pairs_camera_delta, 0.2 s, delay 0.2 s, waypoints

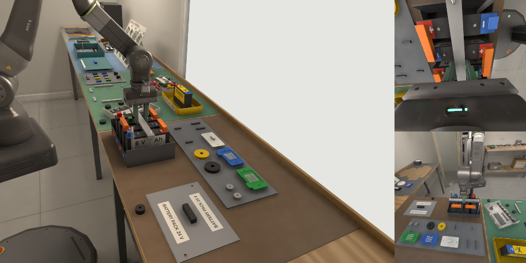R -207 -44 1031, -8 88 48, -90 15 -42, 23. Base. Camera 1433, 8 -87 -48

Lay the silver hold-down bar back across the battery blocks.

position x=-1 y=+2 z=+0 rotation rx=+0.2 ry=+0.4 rz=+0.5 grip=+19 | base forward=+0 left=+0 turn_left=+0.0
